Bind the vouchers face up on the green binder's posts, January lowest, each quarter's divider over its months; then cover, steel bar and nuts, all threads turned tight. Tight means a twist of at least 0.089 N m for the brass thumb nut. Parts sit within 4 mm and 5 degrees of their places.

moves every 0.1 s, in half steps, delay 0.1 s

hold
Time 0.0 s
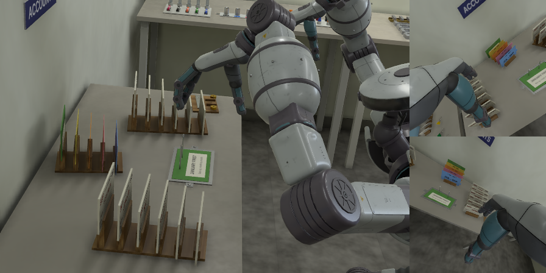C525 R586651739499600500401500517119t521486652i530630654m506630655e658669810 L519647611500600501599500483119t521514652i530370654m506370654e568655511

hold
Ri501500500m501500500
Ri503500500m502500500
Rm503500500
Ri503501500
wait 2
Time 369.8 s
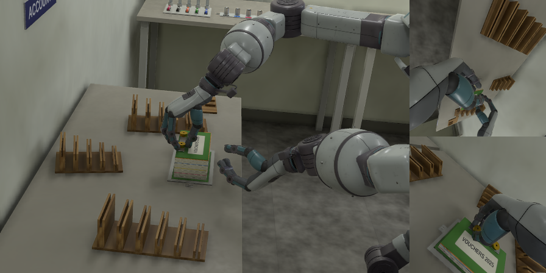C525 R502705680500600500401500488013t520540653i534573654m509573654e583636782 L533692630424488563519402504022t521463653i530420655m506421655e620627505

R500500500500570500500e467502449
R498500499502570501500t507531488
R499500502503558500500i497486494m499485493
R500500503503534500500t513531489m499483492
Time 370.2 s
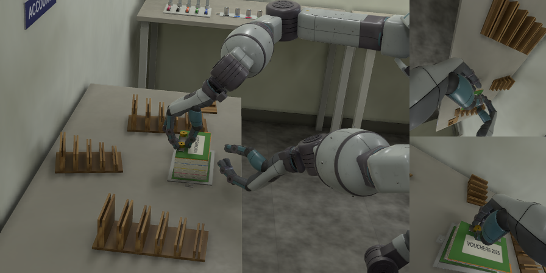C525 R502705679499600499405500530011t513541652i534570654m509575655e578637773 L533692630423488563519402504022t521463653i530420655m506421655e621627505

Rt516531488i498489495m498481491
R501500506501504498500
hold
Rt517531488i497490496m498480490
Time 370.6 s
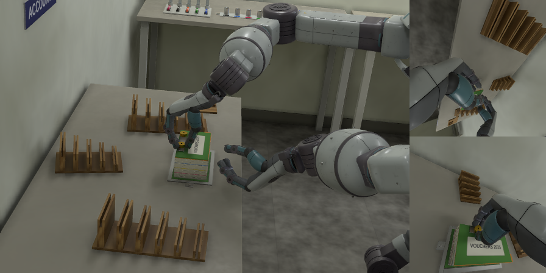C525 R502705679499600500408499539011t513542652i534569653m510577655e577638771 L533692630424488563519402504022t521463653i530420655m506421655e621627505

hold
Rt509516496i498495498m499489496
R499500504500504497500t498500500i500499500m499500500
Ri500500499m499501500
Rt497500500
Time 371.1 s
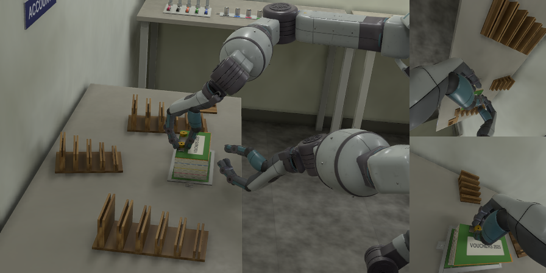C525 R502705679499600500408499540014t515540653i535570654m510577656e577638771 L533692630424488563519402504022t521463653i530420655m506421655e621627505

R501498506t499500499i500501500m500501500
R499496504t499500499m500502500
R499484504t500496499i499505500m500505500
R499468502500498500500t504493500i500510500m500507500
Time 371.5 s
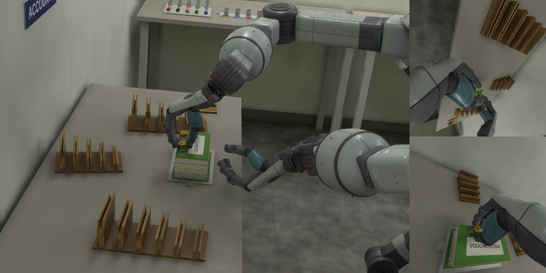C525 R502704680500600500409500541018t514538653i535573654m510579655e577637771 L533692630424488563519402504022t521463653i530420655m506421655e620627505

R504450505t506490500i500516500m500509499e505470513
R508444516500496500500t506490501i499514501m500509499e509464519
R515444538500490500500t504491500i499511500m499509499
R524452566500484500500m499505500
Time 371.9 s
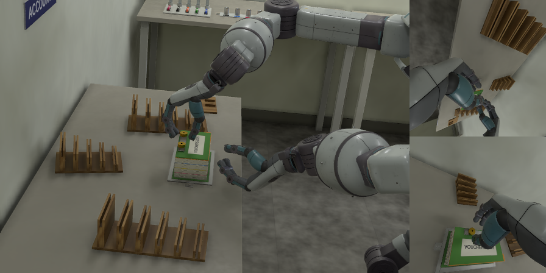C525 R503695682499600500408499539041t520527653i535589654m510589655e579631776 L533692630424488563519402504022t521463653i530420655m506421655e621627505

R532460589500480500500t501497500e564478595
R537466603498478499500e577478602
R539470604498478499500i499500501e585482601
R540472605500478497500e592488598
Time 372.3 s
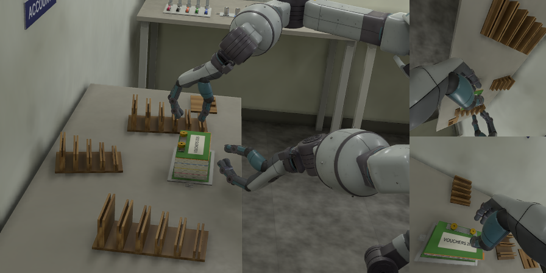C525 R510687699500600500403499526049t521523653i534593654m509593655e593628796 L533692630424488563519402504022t521463653i530420655m506421655e621627505

R538470601501478498500e593488589
R538474598501478498500e597492584
R529476583500482500500e582492564
R521484560498488499500
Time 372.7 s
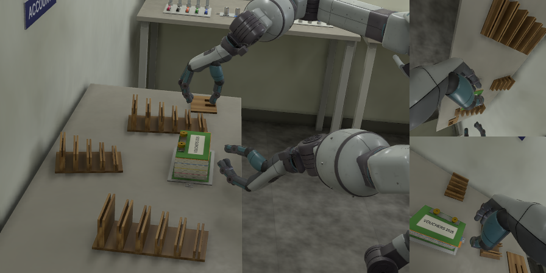C525 R517682719500600501401499511049t521523653i533593655m509593655e611626812 L533692630424488563519402504022t521463653i530420655m506421655e621627505

R511492533498494499500
hold
R500500503
hold
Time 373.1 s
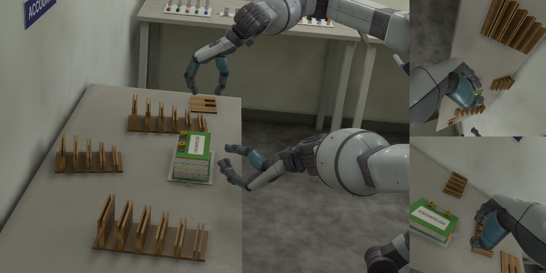C525 R519680725500600500400500507049t521523653i533593655m509593655e616626815 L533692630424488563519402504022t521463653i530420655m506421655e621627505

hold
hold
hold
hold
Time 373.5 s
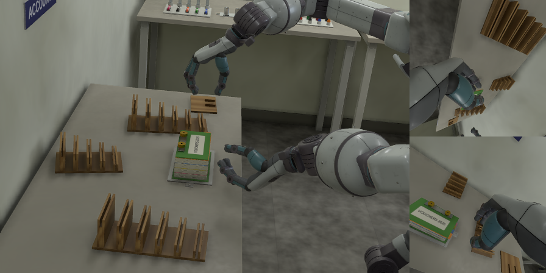C525 R520680725500600500400500507049t521523653i533593655m509593655e616626816 L533692630424488563519402504022t521463653i530420655m506421655e621627505

hold
hold
hold
hold
